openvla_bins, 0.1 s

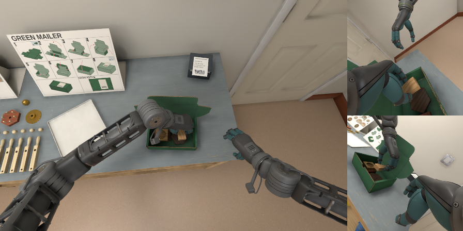R 228 120 674, -8 16 98, -41 -90 11, 60, tips 15 10 124, 21 84 126, 4 84 125, -12 85 122. L 33 67 719, 0 36 93, -99 12 -5, 27, tips 16 -25 124, 21 -67 125, 4 -67 125, -13 -63 121. Base. Head 0 69. Camera 1616, 0 -36 -93

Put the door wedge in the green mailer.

128 128 128 128 128 128 158 128 128 128 128 128 128 128 128 128 128 128 128 128 132 142 128 128 128 34 128 128 128 128 128 128 128 128 128 128 128 128 128 128 128 128 128
